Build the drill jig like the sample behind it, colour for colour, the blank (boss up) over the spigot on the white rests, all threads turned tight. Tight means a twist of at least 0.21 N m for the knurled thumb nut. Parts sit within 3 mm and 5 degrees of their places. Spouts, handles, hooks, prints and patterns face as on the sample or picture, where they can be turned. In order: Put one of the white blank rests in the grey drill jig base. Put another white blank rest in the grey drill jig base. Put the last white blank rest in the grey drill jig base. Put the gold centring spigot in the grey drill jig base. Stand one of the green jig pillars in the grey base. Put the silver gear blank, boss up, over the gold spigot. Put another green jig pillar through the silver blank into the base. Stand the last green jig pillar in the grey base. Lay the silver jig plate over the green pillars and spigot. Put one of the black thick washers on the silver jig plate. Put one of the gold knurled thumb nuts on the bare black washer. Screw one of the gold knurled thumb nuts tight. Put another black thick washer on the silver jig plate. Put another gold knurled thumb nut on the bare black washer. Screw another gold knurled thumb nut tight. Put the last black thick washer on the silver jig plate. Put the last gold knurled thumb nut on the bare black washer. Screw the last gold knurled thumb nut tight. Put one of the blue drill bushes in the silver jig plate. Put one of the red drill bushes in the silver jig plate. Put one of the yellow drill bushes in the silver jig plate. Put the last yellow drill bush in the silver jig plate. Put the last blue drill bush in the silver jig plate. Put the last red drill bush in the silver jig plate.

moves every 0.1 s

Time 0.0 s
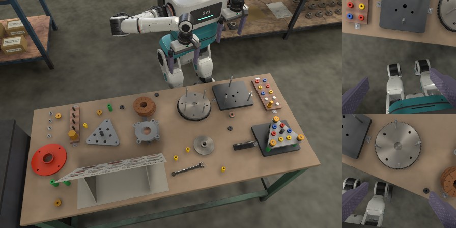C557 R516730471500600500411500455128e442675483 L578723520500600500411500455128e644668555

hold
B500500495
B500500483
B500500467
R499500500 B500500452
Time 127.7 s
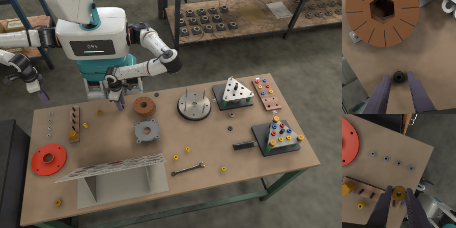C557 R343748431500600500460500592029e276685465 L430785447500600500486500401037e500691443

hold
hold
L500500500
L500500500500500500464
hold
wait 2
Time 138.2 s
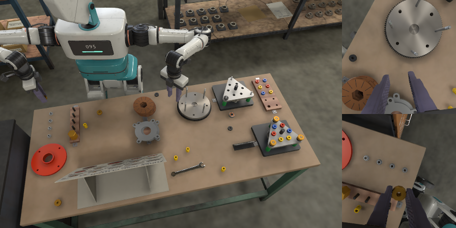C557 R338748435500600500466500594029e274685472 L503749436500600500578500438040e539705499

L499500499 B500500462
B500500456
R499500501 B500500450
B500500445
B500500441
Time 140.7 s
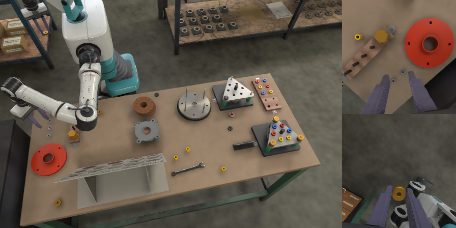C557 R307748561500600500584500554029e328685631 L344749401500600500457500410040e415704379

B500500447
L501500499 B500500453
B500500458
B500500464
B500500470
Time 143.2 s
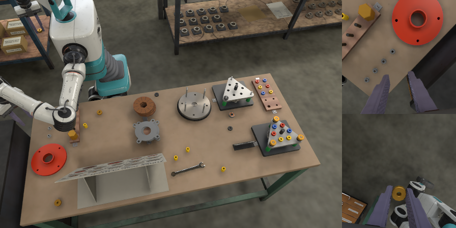C557 R295748564500600500586500551029e321685635 L326749402500600500453499412040e394705378

hold
L503500493
L506500484500499500500
L511500471500497500500
L515500459500496500500
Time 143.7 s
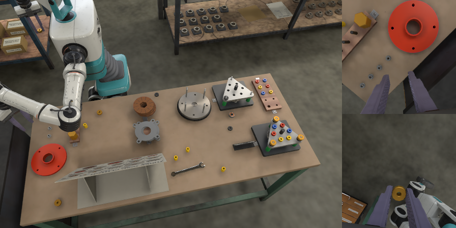C557 R295748564500600500586500551029e321685635 L330749393500600500456500410040e398706378

L518500453500496500500
L519500452500496500500
L519500451500496500500
L519500451499496500500
L519500451499496500500
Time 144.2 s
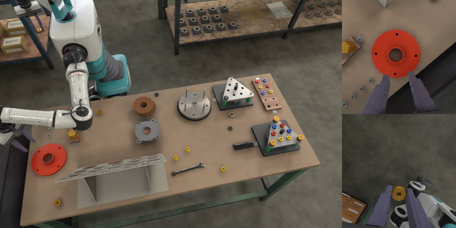C557 R295748564500600500586500551029e321685635 L341749367499600501463500407040e409708381

L519500451499496500500e504503502
L519500451499496500500e500503501
L518500451499496500500e497501499
L518500451499496500500
L519500451498496499500
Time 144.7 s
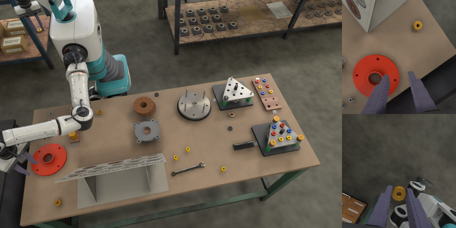C557 R295748564500600500586500551029e321685635 L352749340499600501470501405040e409708381

L521500452498496499500
L523500454499496500500
L526500459499496500500
L528502466498496500500
L524505477498496500500
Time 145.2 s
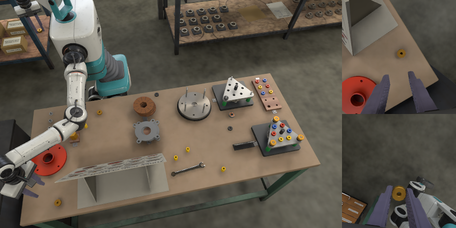C557 R295748564500600500586500551029e321685635 L366750319499600501478501403040e404706379

L518511486499496499500
L512526491499496499500
L509540493499496500500
L506546496499496500500
Re500500501 L502544498500497500500e507506502
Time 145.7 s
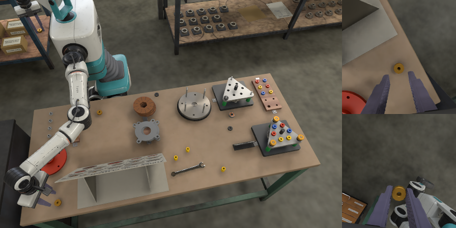C557 R295748564500600500586500551029e321685635 L372769315501600500485500401040e408707380

L500533500500498501500
L499521500
L501510500500499500500
hold
hold
hold
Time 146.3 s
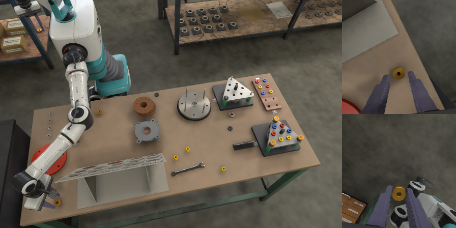C557 R295748564500600500586500551029e321685635 L372777315500600500487500401040e408708381

hold
L500506500
L500512500
L500515500
L500516500
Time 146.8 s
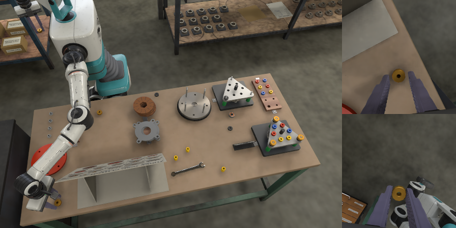C557 R295748564500600500586500551029e321685635 L372782315500600500487500401040e408708381

L500515500
L500511500
L500506500
hold
hold
L500500500500500500460
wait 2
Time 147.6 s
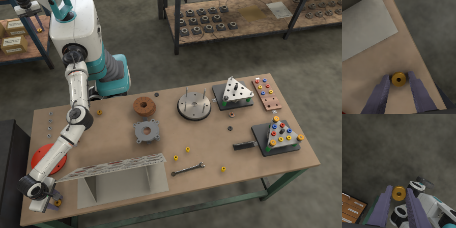C557 R295748564500600500586500551029e321685635 L372786315500600500487500401040e408709380

hold
hold
hold
hold
hold
R499500494500495500500 L500492500
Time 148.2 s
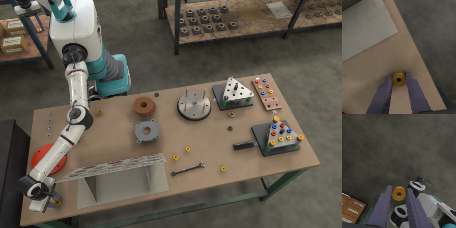C557 R295748564500600500586500551029e321685635 L372785315500600500487500401029e408709380

R497500485500490500500 L500482500
R494500474500482500500 L500468500
R491500464500475500500 L499457500
R490500460499472500500e473486466 L499451501
R491500462499473500500 L498449503
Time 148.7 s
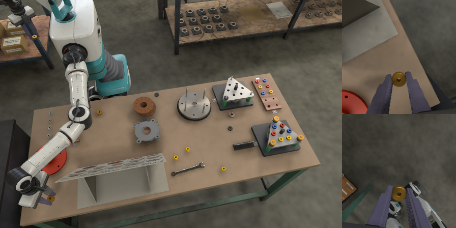C557 R291748547500600500558499581029e309679622 L372764315499600500487500401029e408707381

R494499471499479500500 L495449507
R496499481499487500500 L491453511
R498500492499494501500 L487467517
L483482522
L477492529e507504501
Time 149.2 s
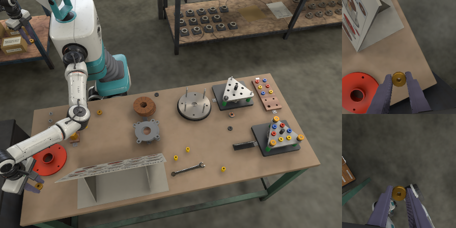C557 R290748540500600500543501590029e304678614 L365746324500600499487499401029e406706380

L472498536e508504502
L469500540e506503501
R500499500 L467500542e502501500
L466500542e497501499
L466500542e494500498
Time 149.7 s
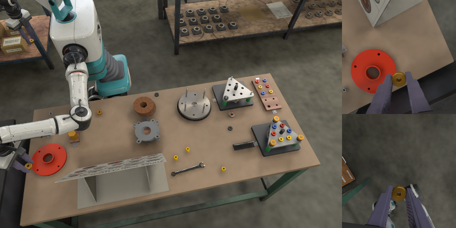C557 R290748540500600500543500590029e304678614 L347746345500600499487499401029e408707381

L467500543e491498497
L468500543e489497497
L469500544e487497497
L472500546e484497497
L475500547e484498497
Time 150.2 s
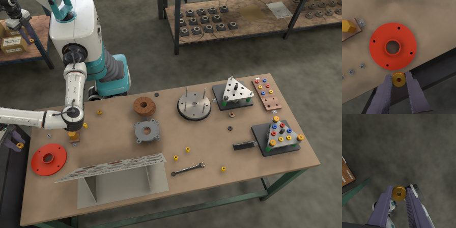C557 R290748540500600500543500590029e304678614 L331746369500600499487499401029e401706379

L478500548
L481500549
L484500550
L485499551
L486499551e476494500
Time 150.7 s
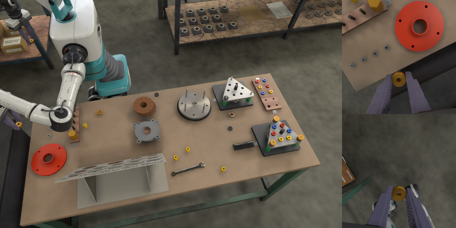C557 R290748540500600500543500590029e304678614 L321746397500600499487499401029e390705378

L487500551e474491501
L487500551
L487500549
L488500545
L491500534
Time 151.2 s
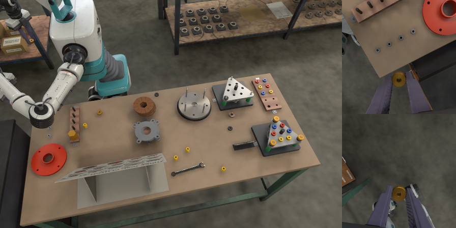C557 R290748540500600500543500590029e304678614 L314746423500600499487499401029e373700379

L494500521
L497500510
hold
hold
hold
B498500500
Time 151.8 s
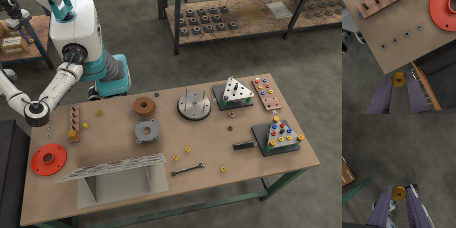C557 R290748540500600500543501590029e304678614 L313746426500600500487500401029e368699380

B494500500
B487500500
B480500500
B473500500
B466500501
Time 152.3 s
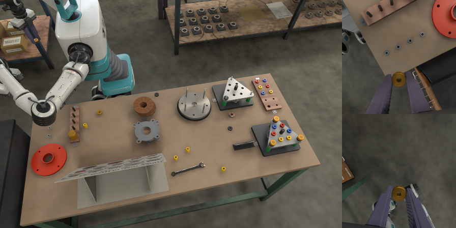C557 R298748542500600500543500590029e312678616 L321746428500600500487500401029e376699382

B460500501
B454500501
B449500500
B445500501
B441500501
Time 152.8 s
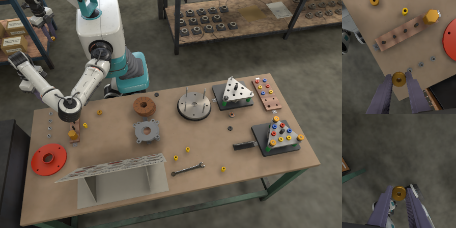C557 R323748546500600500543500590029e338678620 L347746432500600500487500401029e402699386

B437500501
B434500501
B432500501
B430500501
B428500501
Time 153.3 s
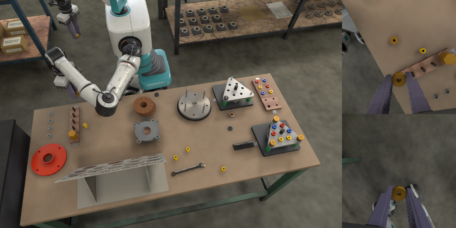C557 R359748553500600500543500590029e373678627 L383746439500600500487500401029e439699393

B428500501
B429500501
B430500501
B431500501
B433500501
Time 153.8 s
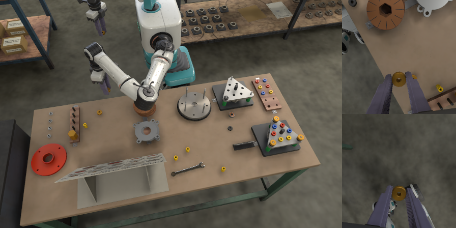C557 R397748560500600500542501591029e411678634 L422746446500600500488500401029e478699401

B436500501
B440500501
B445500501
B449500501
B454500500
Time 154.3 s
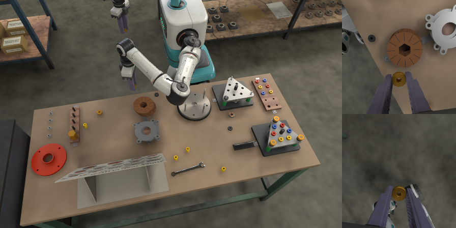C557 R429748566500600500542501591029e442678640 L453746452500600500488500401029e510699407

B460500500
B466500501
B472500501
B478500500
B485500500
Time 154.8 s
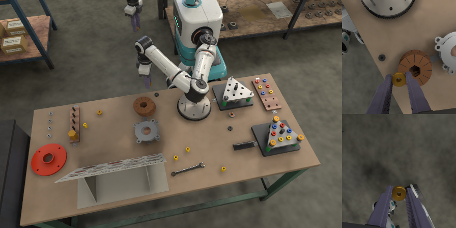C557 R446748569499600500542501591029e460678644 L471746456500600500488500401029e527699411

B493500500
B498500501
B500500505
B500500511
B500500518
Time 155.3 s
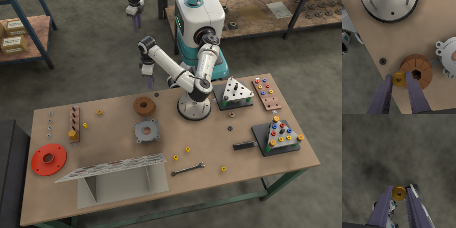C557 R448748568500600500540501591029e460678643 L474746455500600500490500401029e531699411

B500500524
R500500499 B500500529
L501499500 B500500535
B500500540
B500500545
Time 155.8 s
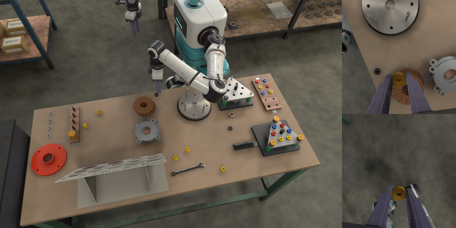C557 R446748556500600500529500596029e449678631 L486746447500600500502500400029e548699410

R500500500500499500500 B500500550
B500500555
L501500499 B500500560
R500499499 B500500564
B500500567
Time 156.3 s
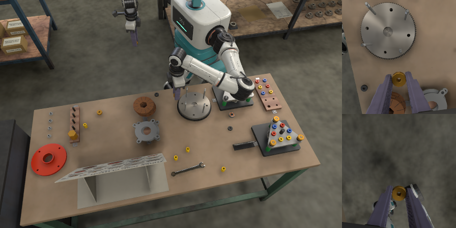C557 R447748534500600500507500600029e433678608 L509746437500600500523500403029e578699413

B500500571
B500500574
B500500577
R500500500 B499500579
B499500581
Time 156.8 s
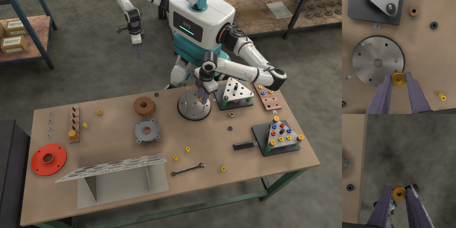C557 R455748507500600500479500598029e421678574 L542746431500600500550500413029e615699428

B500500582
B501500584
B500500585
B500500585
B500500584
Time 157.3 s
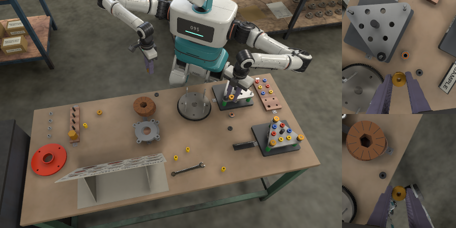C557 R472748480500600500449500586029e419678533 L580746436500600500575500434029e649699456

B500500584
B500500583
B500500581
B500500579
B500500578
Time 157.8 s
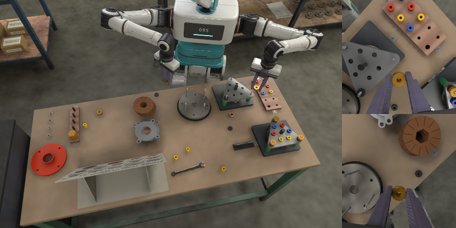C557 R497748460500600500425500566029e430678494 L613746452500600500592500460029e672699492

B500500575
B500500572
B500500568
B500500565
B500500561
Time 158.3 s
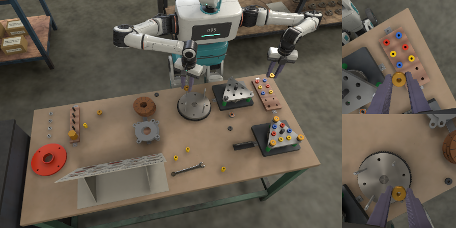C557 R522748450500600500410500543029e449678465 L636746473500600500599500486029e683699528

B500500556
B500500551
B500500546
R499500500 B500500542
L499500499 B500500536
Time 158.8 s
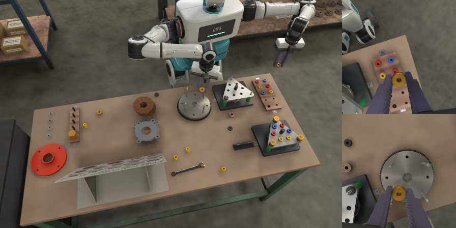C557 R541748448500600500403500525029e466678448 L649746492500600500600500505029e684699555

B500500531
B500500525
B500500519
B500500513
R499500500 B500500507
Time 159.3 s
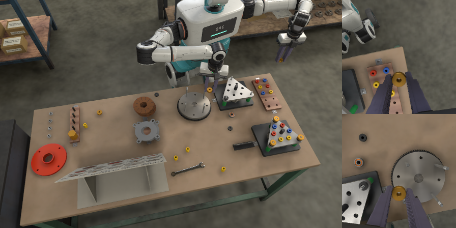C557 R550748448500600500401500516029e475678442 L653746501500600500599500514029e683699567

hold
hold
hold
hold
R506500501500495500500
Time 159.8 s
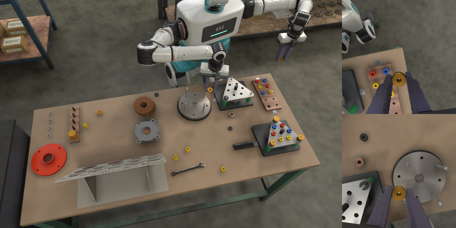C557 R550748448500600500401500515029e475678441 L653746501500600500599500514029e683699567

R514501501500490500500
R525503501500482500500
R535504502500475500500
R540506503500472500500
R540508503500472499500e541503495
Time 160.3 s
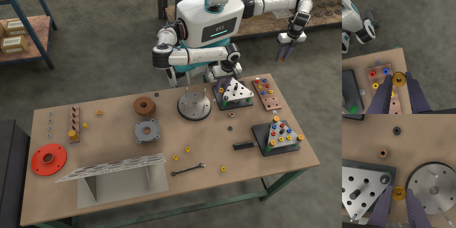C557 R567751449500600500403500474029e491679438 L653746501500600500599500514029e683699567

R532511502500473499500
R522513501500475499500
R511512500500481499500
R503509500500488499500
R500504500500494500500
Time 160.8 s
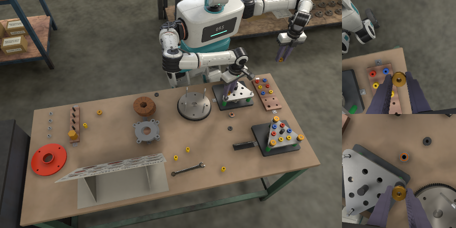C557 R575757450500600501418501442029e501683436 L653746501500600500599500514029e683699567

hold
hold
hold
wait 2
R499504500
R499509500
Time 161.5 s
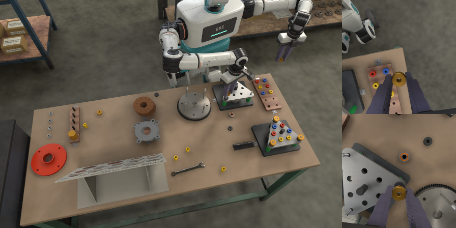C557 R575758450500600501419500442029e502683436 L653746501500600500599500514029e683699567

R499511500
R500510500
R500510500
R500510500
R500506500
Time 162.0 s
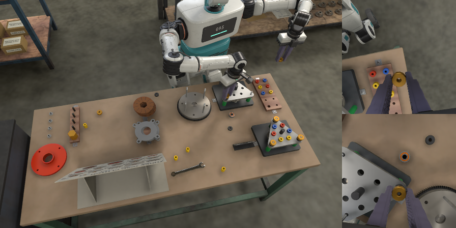C557 R575763450500600500419500442029e502686435 L653746501500600500599500514029e683699567

hold
hold
R500503500500522500500e501494502
R500503500499545500500
R500503500499553500500
R500502499500553500500
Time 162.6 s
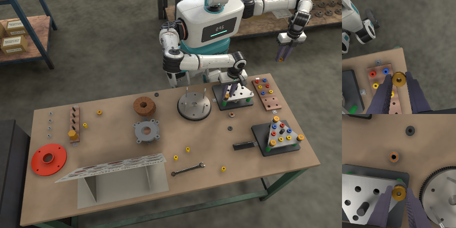C557 R575763450500600500401500490029e502683436 L653746501500600500599500514029e683699567

R500502499500554500500e501491503
R500502499500554500500
R500502499500554500500
R500502500500554500500e502490504
R500502500500554500500
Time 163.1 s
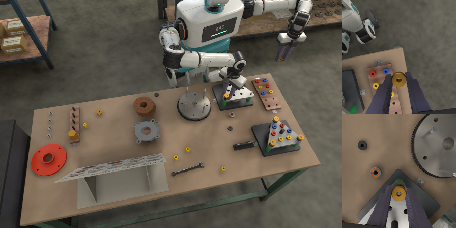C557 R575763450500600500438500578029e503679438 L653746501500600500599500514029e683699567

R500502500500554500500
R500502500500554500500e503489505
R500502500500554500500
R499502500500554501500
R499502500500554501500e505487507
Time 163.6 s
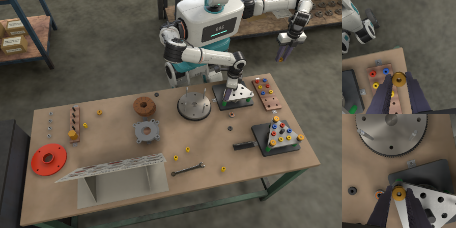C557 R575763450500600500532500595029e504673440 L653746501500600500599500514029e683699567

R500502500500555500500
R500502500500554500500
R500502500500554500500
R500502500500554500500e508485510
R500502500500554500500
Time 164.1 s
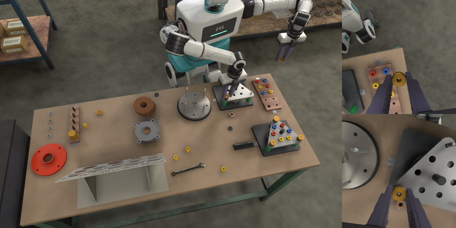C557 R575763450500600500597500523029e506666445 L653746501500600500599500514029e683699567

R500502500500554500500
R500502500500554501500
R500502500500550500511
R500502500500532500500
hold
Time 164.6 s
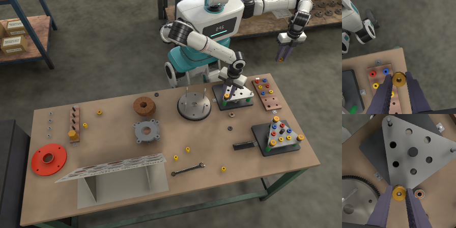C557 R575763450500600500580500441029e509659450 L653746501500600500599500514029e683699567

hold
hold
hold
R500500500500497500500
R500500500500479500500
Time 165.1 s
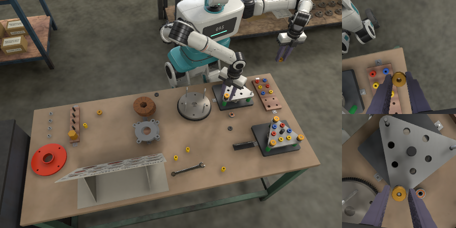C557 R575764450500600500581500441040e510659450 L653746501500600500599500514029e683699567

R500500500500459500500
R500500500500450500500
R500500500500448500500e494513490
R500500500500448500500
R500500500500448500500
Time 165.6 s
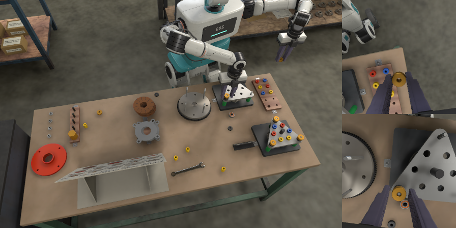C557 R575763450500600500597500525040e506666444 L653746501500600500599500514029e683699567

R499500500500448500500
R499500500500448500500e495512493
R500500500500448500500
R501500500501448500500
R500500500501448500500e498510495
